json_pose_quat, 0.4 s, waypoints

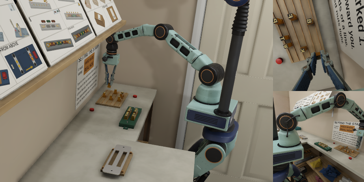R 680 -117 899, 0 0 -100, 98 22 0, 15. Base. Camera -293 1864 1665, 34 -87 -35, -91 -40 10
{"arm": {"position": [0.680, -0.117, 0.899], "rotation": [0.000, 0.624, 0.782, 0.001], "gripper": 0.015}, "base": [0.000, 0.000, 0.000]}

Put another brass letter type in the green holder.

{"arm": {"position": [0.636, -0.072, 0.929], "rotation": [-0.001, 0.624, 0.782, 0.001], "gripper": 0.011}}
